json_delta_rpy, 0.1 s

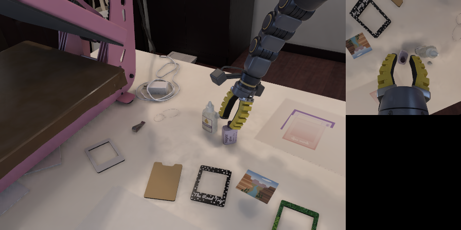R 475 142 78, -1 42 -91, 100 -1 -1, 30. Camera 15 448 536, 73 -26 -63, -38 -92 -7

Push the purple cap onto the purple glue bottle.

{"arm": {"position": {"x": 0.2, "y": 0.0, "z": -2.4}, "grip": 0.32}}
